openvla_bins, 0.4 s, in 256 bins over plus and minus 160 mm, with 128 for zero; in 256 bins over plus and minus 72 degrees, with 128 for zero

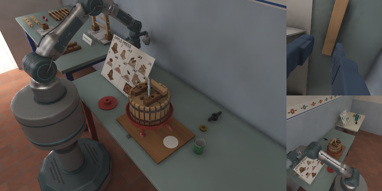R -52 -273 1560, 3 75 66, 83 -38 40, 38. Base. Camera 904, -2 -75 -66

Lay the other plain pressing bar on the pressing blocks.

129 129 129 128 128 128 107 128 128 128
